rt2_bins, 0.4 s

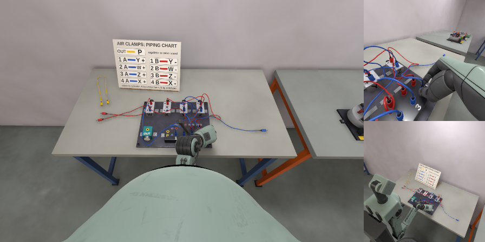R 522 -95 78, 47 14 -87, 33 -94 2, 0, tips 18 43 148, 23 69 150, 8 54 76, -13 51 68. Base. Head 0 56. Camera 101 0 811, 56 0 -83, 0 -100 0

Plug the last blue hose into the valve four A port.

0 128 129 122 128 128 128 255 128 128 128 128 128 128 128 128 128 128 128 128 128 128 128 128 128
